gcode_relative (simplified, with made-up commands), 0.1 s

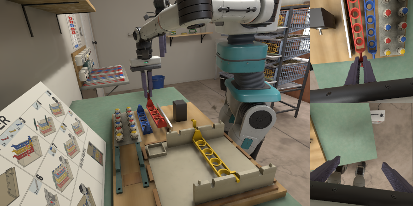R 430 -95 247, 0 0 -100, 0 -100 0, 128. L 481 214 107, 0 0 -100, 92 39 0, 11. Base. Camera 323 987 396, 15 -91 -39, -99 -13 -7

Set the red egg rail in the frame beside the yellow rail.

T2 G91 G1 X-11.0 Y9.8 Z17.0 A0.0 B0.0 C0.0 S0.0
